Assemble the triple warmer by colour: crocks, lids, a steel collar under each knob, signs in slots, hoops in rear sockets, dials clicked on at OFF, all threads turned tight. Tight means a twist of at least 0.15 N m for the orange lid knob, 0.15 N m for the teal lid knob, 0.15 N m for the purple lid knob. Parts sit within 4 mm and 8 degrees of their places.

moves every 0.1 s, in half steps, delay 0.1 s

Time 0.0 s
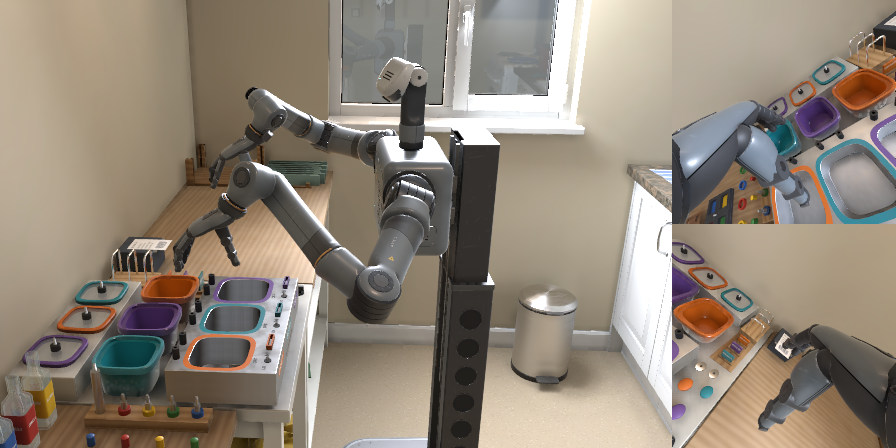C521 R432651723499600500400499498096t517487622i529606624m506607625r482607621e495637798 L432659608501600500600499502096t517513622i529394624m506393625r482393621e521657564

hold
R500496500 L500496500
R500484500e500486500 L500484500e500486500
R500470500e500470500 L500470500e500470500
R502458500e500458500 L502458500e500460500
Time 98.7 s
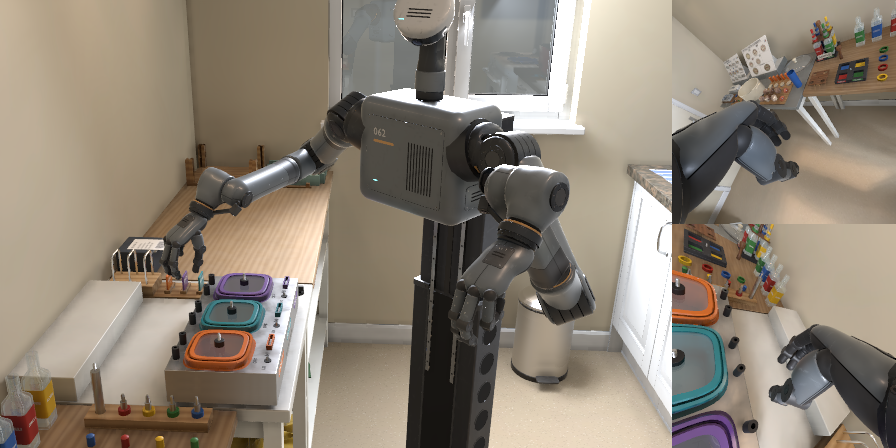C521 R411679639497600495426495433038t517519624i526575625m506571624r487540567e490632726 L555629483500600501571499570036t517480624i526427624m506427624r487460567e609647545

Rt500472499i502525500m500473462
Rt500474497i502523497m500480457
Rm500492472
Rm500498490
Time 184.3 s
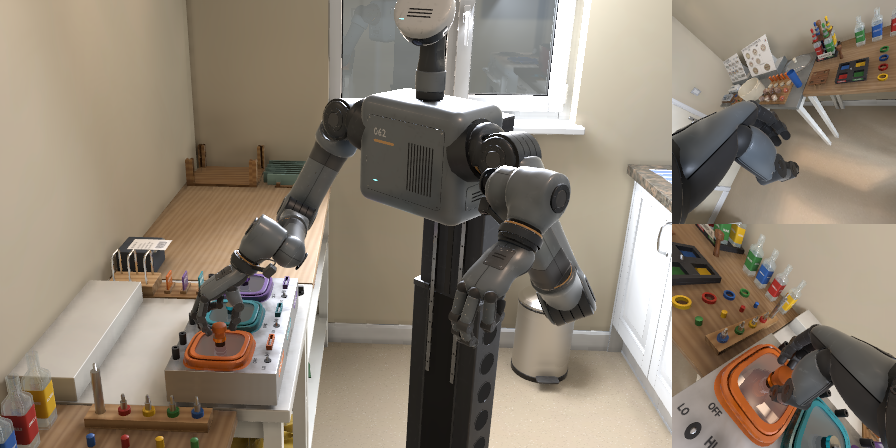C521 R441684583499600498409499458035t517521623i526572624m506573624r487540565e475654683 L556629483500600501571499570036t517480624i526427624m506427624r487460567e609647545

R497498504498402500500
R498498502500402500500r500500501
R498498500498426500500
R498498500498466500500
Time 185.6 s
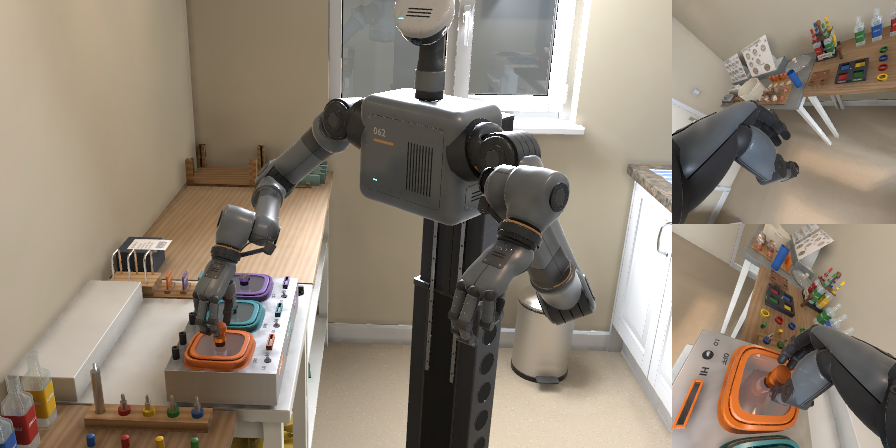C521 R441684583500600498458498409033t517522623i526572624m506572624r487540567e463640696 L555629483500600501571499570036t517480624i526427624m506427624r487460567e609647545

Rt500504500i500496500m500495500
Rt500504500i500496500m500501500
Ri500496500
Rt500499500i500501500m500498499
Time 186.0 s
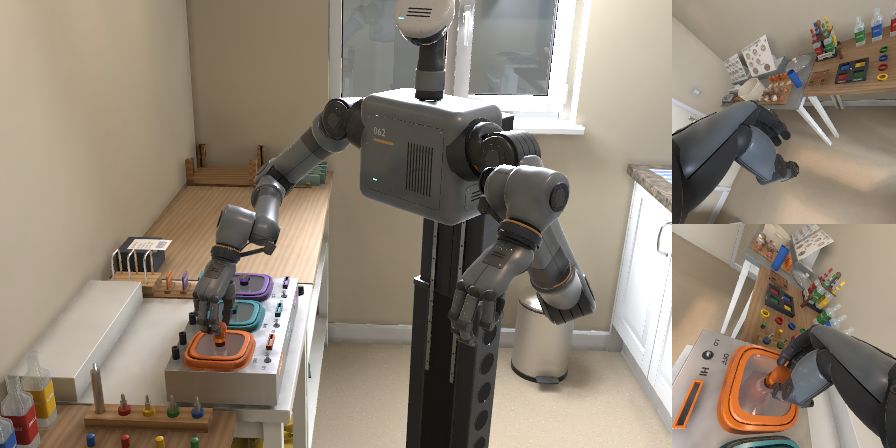C521 R441684583500600498458498409025t517526624i525567625m506568625r487540567e463640696 L555629483500600501571499570036t517480624i526427624m506427624r487460567e609647545

Rt501508498i500496499m500492498r500500499
Rt502516495i499492497m500489496r500500497
Rt502519494i499490497m500489496
R500500502500508500500t501516496i499492498m500491497r500500497
R500502500500542500500r500500497
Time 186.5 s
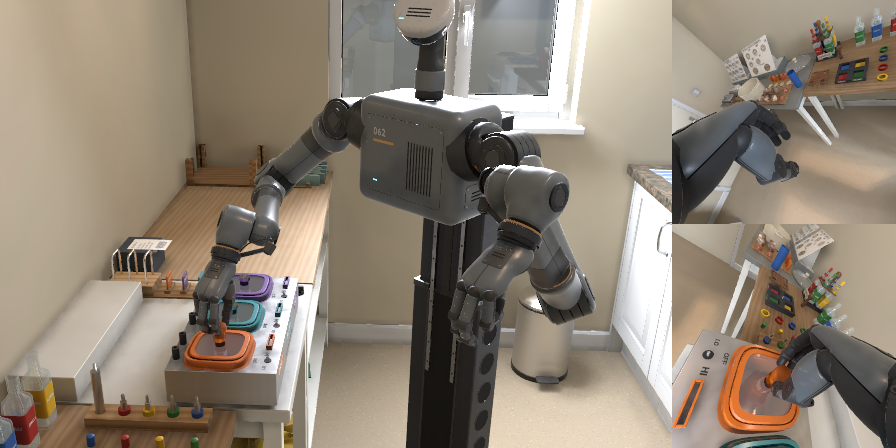C521 R440684584500600498452498412022t516528623i525567624m506567624r487540563e463640696 L555629483500600501571499570036t517480624i526427624m506427624r487460567e609647545

R500504498500578500500t502516496m500490497r500500497
R502504498500596500500t503519495i499491498m500489496r500500497
R500506498502600500500t505522493i499490497m500487495r500500497
R500506498502602500500t506523492m500486494e546550410
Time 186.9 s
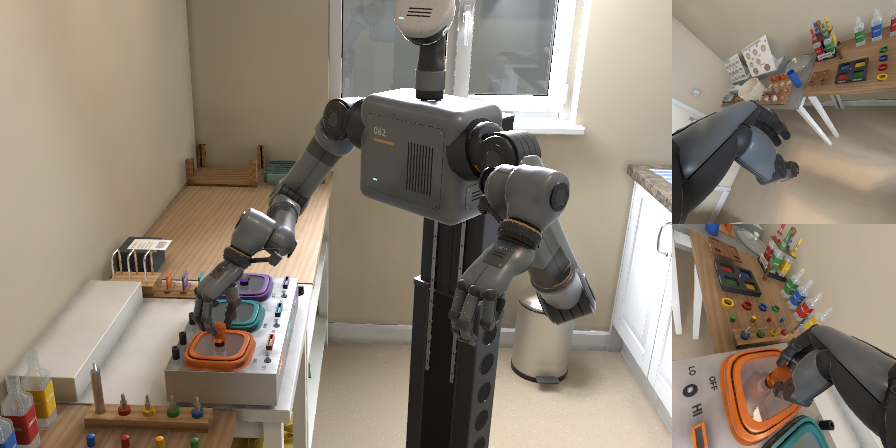C521 R440684583500600497407499463021t513528623i525565624m506567625r487540560e475654684 L556629483500600501571499570036t517480624i526427624m506427624r487460567e609647545

R500506498502596500500r500501497
R500504500502562500500t508523492
hold
Rt511523493r500501499
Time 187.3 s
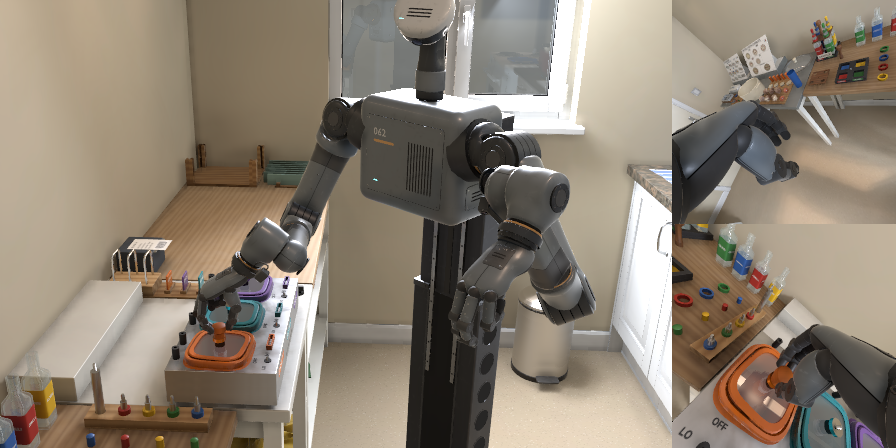C521 R440685582499600497400499497021t511528622i525564624m506568624r487541557e480659672 L556629482500600501571499570036t517480624i526427624m506427624r487460567e609647545

hold
R499504504
Rt512523492r500501500
hold
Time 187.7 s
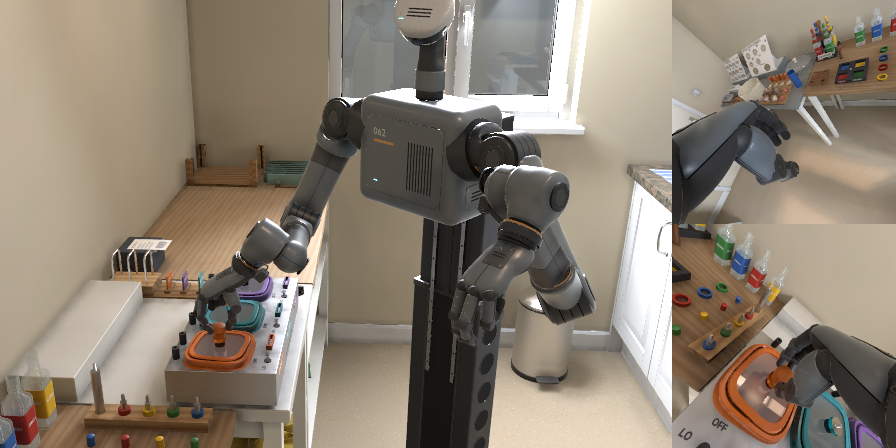C521 R440684582499600497400499497021t512528622i525564624m506568624r486543557e480659672 L556629483500600501571499570036t517480624i526427624m506427624r487460567e609647545

hold
Rt506512497i500495499m500492498
Rt499500500i500499500m500499500r500499500
Rt499499500i500501500m500501500
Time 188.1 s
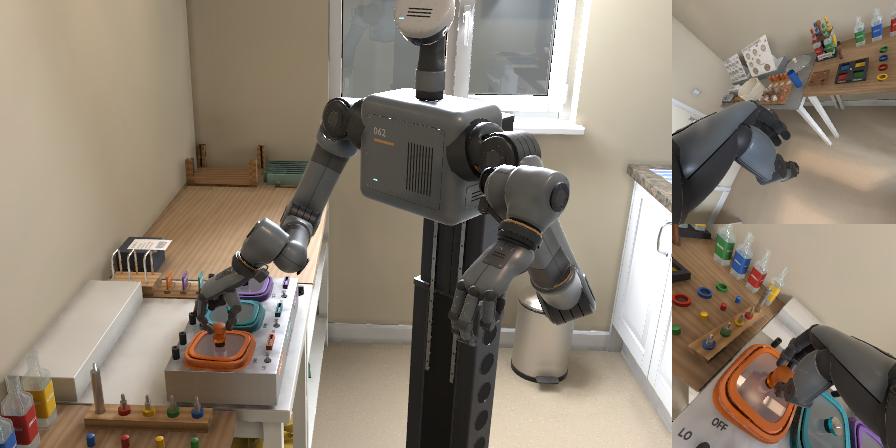C521 R440684582499600497400499497023t511527623i525565624m506568625r486542557e480659672 L556629483500600501571499570036t517480624i526427624m506427624r487460567e609647545

Rt500499500i500502500m500502500
Rt501498500i500502500m500502500
Rt501498500i500503500m500502500
Rt502494500i500505500m500504500r500499503
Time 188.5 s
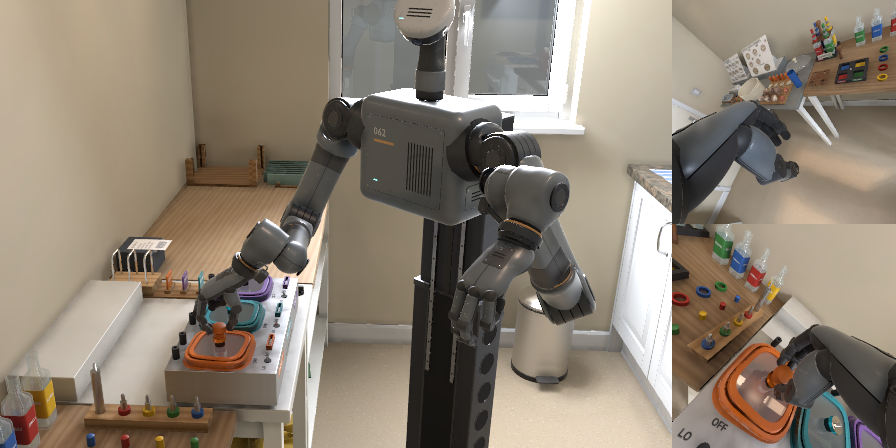C521 R440685583499600498400499498028t512525623i525568624m506571625r487542557e480659672 L555629483500600501571499570036t517480624i526427624m506427624r487460567e609647545

Rt503496501i501506501m500502500r500499505
Rt504497501i500504501r500499508
Ri500501501
R500500500500478500500i500499500r500500505
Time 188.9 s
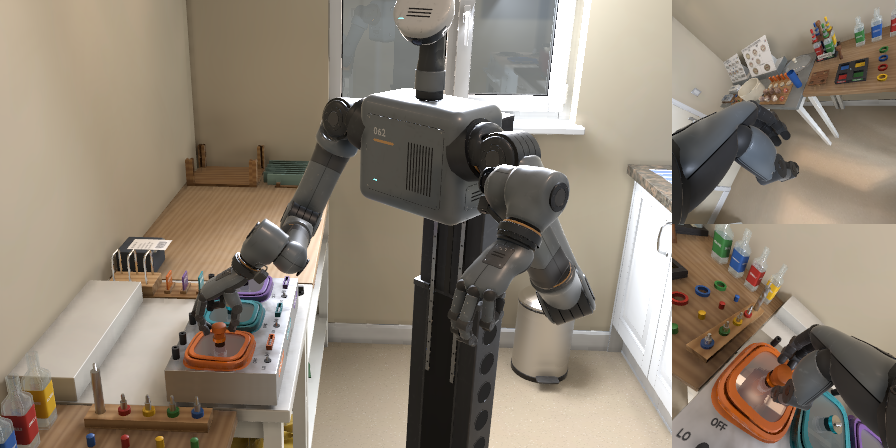C521 R440685583500600498400500498036t516521624i526573625m506573625r487541564e480659672 L555629483500600501572499570036t517480624i526427624m506427624r487460567e609647545

R500498502500438500500t501500500r500500502
R499498504500410500500e456462588
R499496506498400500500
R499496506498422500500r500500501
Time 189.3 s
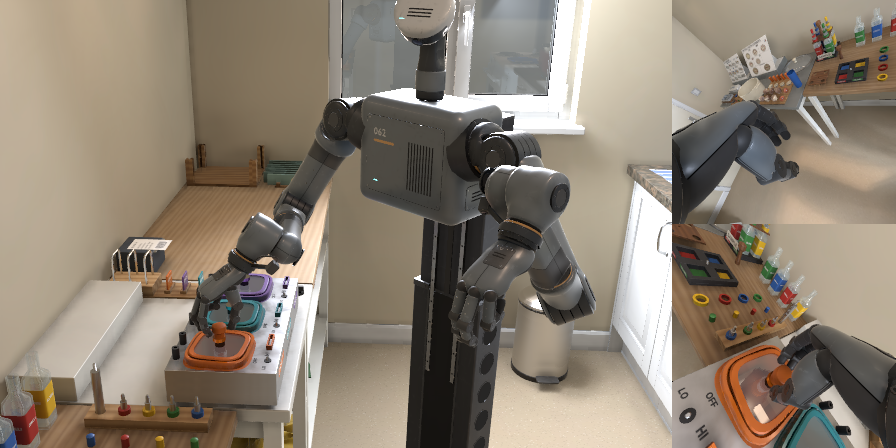C521 R440685583500600498417499444035t516521624i526572625m506573625r487541566e472652687 L556629483500600501571499570036t517480624i526427624m506427624r487460567e609647545

R500496502498462500500
hold
hold
Rt500505500i499494500m500495500
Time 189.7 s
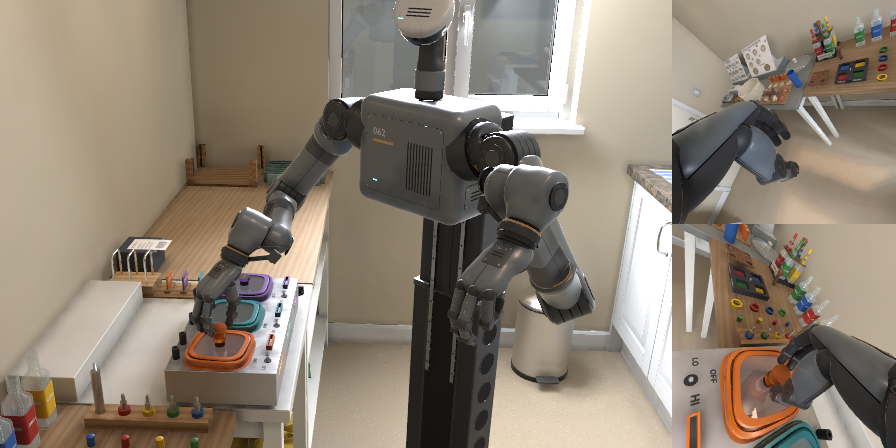C521 R440684583500600498428498431035t516521624i526572625m506573625r487541567e470649691 L555629483500600501571499570036t517480624i526427624m506427624r487460567e609647545

hold
Ri499494500m500495500
Rt500504500i500498500m500494500
Rt500504500
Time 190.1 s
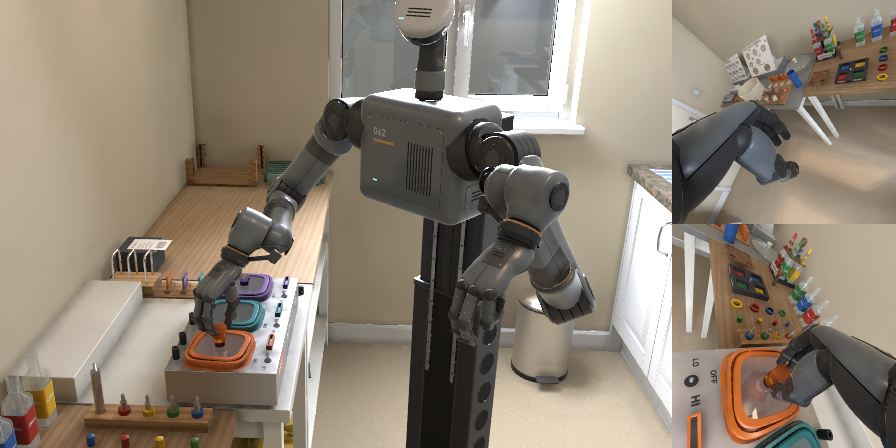C521 R440684583500600497428498431025t516526624i525568625m506567625r487541567e470649691 L555629483500600501571499570036t517480624i526427624m506427624r487460567e609647545

Rt501504499i500495499m500498499
Rt502513496i499490497m500495497r500500497
Rt502518495i499488497m500492496
R500502500500522500500r500500497
R500502498500562500500t502517495i499488497m500492497r500500497
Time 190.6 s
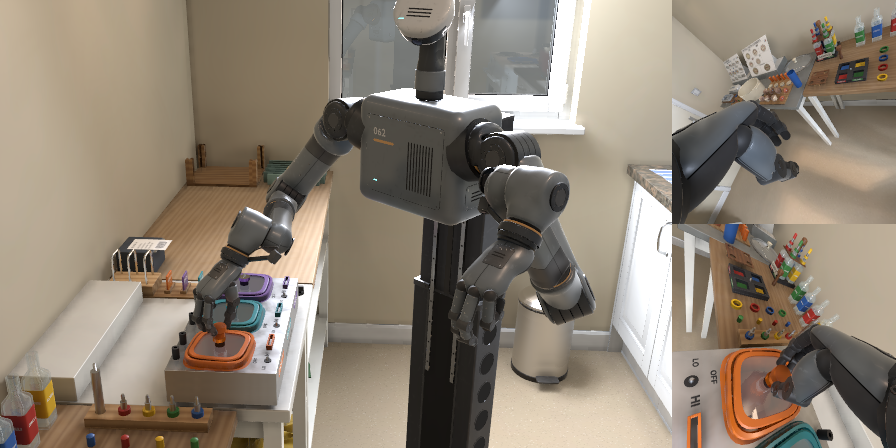C521 R440684583500600497424498436022t516527623i525566625m506566624r487541564e471650690 L555629483500600501571499570036t517480624i526427624m506427624r487460567e609647545

R500502498500590500500t503519495m500491497r500500497e540546423
R498504498502600500500t506521493i499488496m500490496r500500497
R500504500502580500500t511524492i499488496m500487495r500500497
R499504504502540500500t513525492m500486495
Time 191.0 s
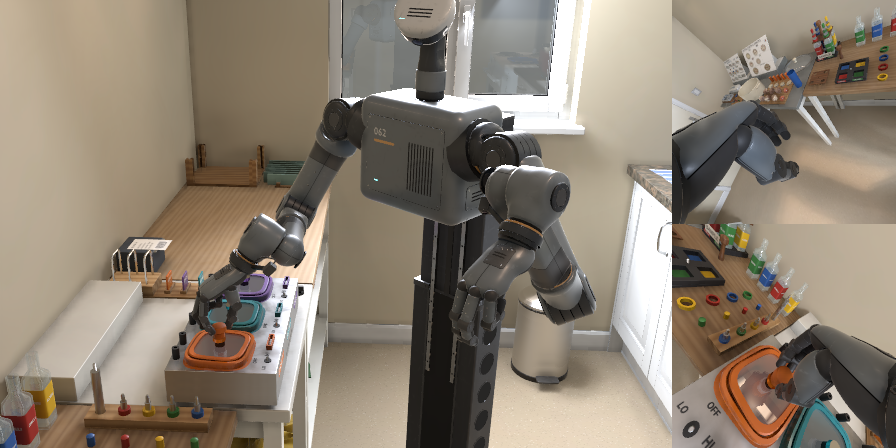C521 R440685582500600497401499489021t509528622i525563624m506567625r487541561e480659673 L556629482500600501571499570036t517480624i526427624m506427624r487460567e609647545

Rr500501497
Rt515525492
hold
Rt516525492r500501498
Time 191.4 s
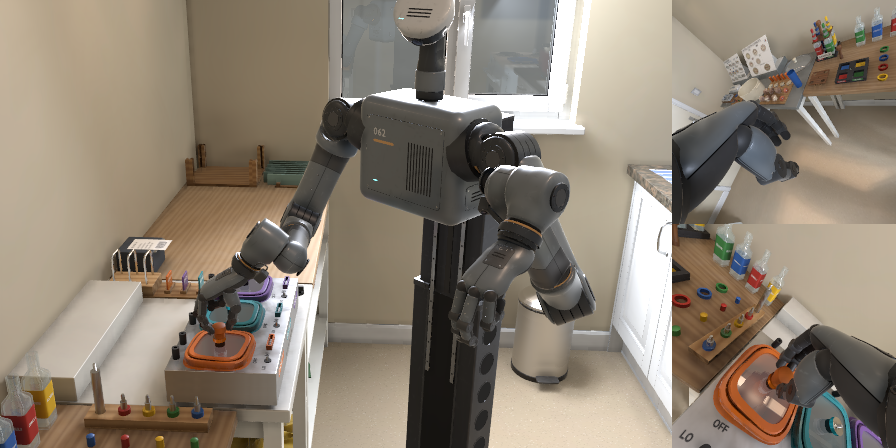C521 R440685582499600497400499498021t509528622i525563624m506567625r487542558e480659671 L556629483500600501571499570036t517480624i526427624m506427624r487460567e609647545

hold
hold
R499504504500476500500t516523493i499491497m500488495
R500502502500452500500t516518495i499493498m500490496
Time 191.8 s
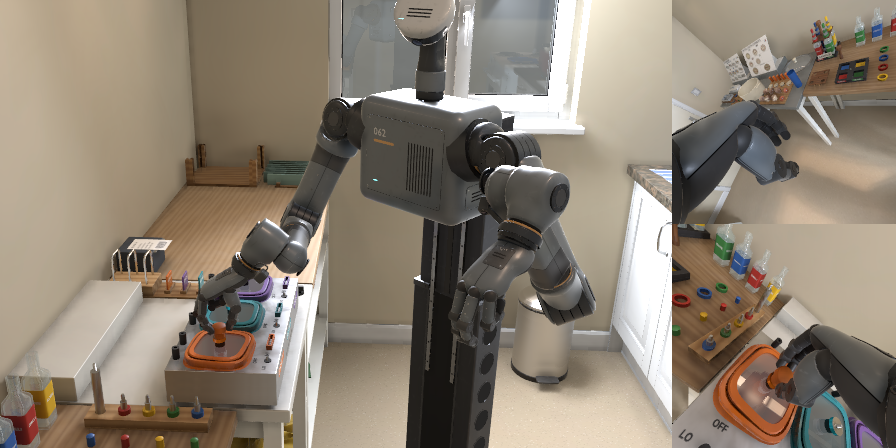C521 R440685582499600498400499491021t512528623i525563624m506567624r486542556e479658673 L556629482500600501571499570036t517480624i526427624m506427624r487460567e609647545

R500502502500442498500t513514497i499495499m500492498e471476558
R500502498498446498500t508511497m500493498
R503500496498466500500t504509498i499494499m500495499
R503500494t501508499i499494499m500497499
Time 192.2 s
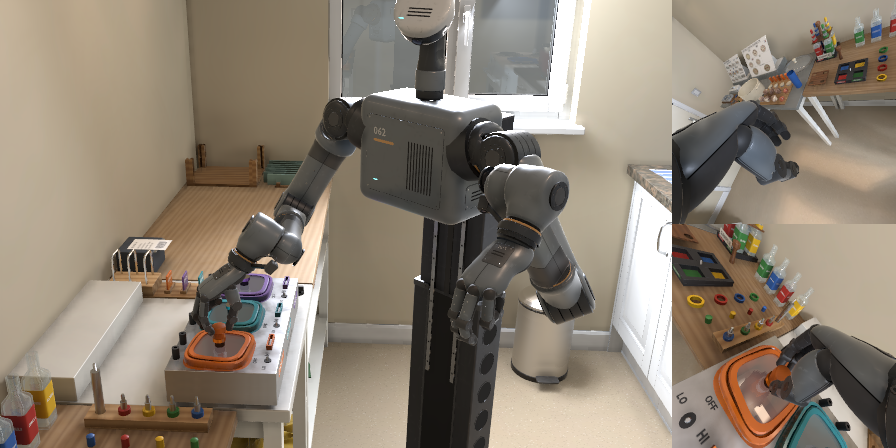C521 R440684583500600497409499458022t521527623i525566625m506565624r486542556e475654683 L555629483500600501572499570036t517480624i526427624m506427624r487460567e609647545

Rt500507499i499494499 L503502496
Rt499507499i499495499m500498499
R505502495t500507498r500500501
Rt500506498
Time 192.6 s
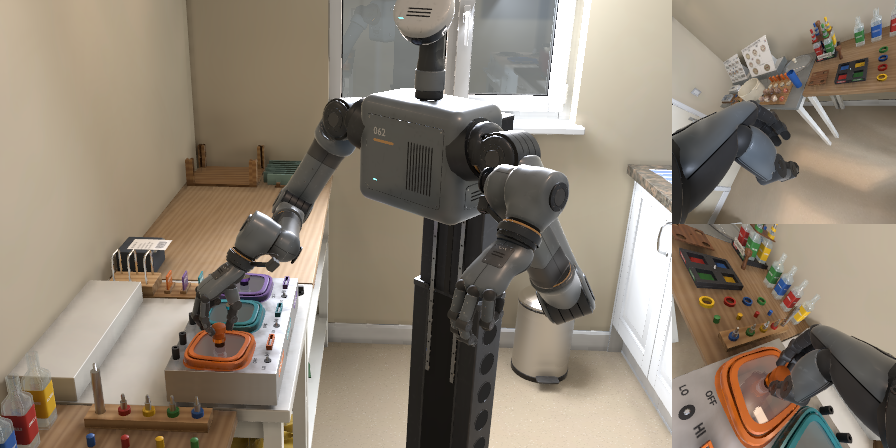C521 R440684582500600497410498456023t519526624i525566625m506566624r486542556e474654683 L555629483500600501572499570036t517480624i526427624m506427624r487460567e609647545

Rt500506499i499496499r500500502
hold
R503500496500496500500t499506499
R502500498500486500500
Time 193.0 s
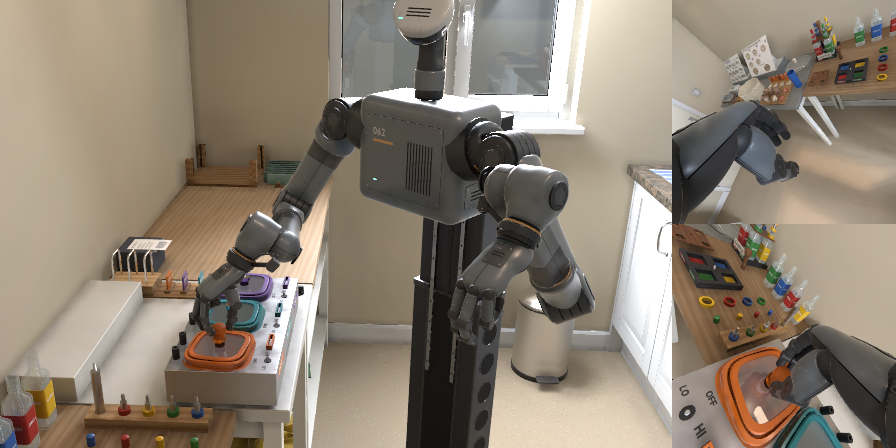C521 R440684582499600497410498456023t519526624i525565625m506566624r487542558e474654683 L555629483500600501572499570036t517480624i526427624m506427624r487460567e609647545

R500500500500476500500r500499501
R498500502500472500500t499505499
R500500502498472500500m500498500
R500500500498482500500
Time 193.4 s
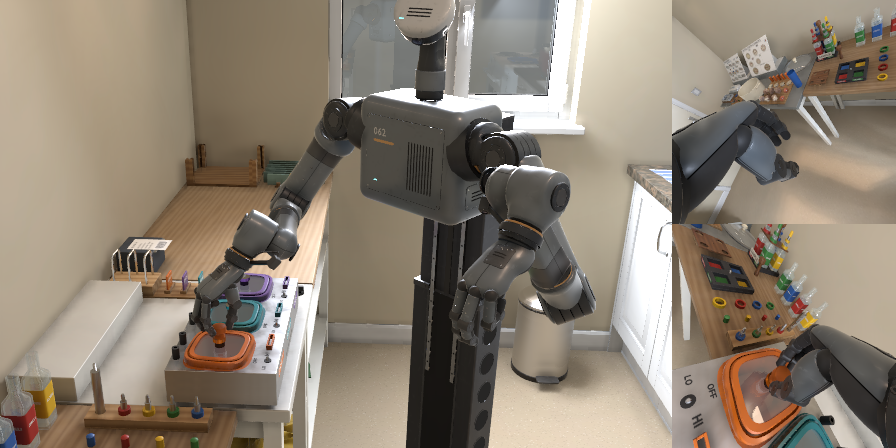C521 R440684582500600497419498441023t519526624i525565625m506566624r487542559e472651688 L556629483500600501571499570036t517480624i526427624m506427624r487460567e609647545

L498500500
R498500502
Rt497505499i500498499
R500500500
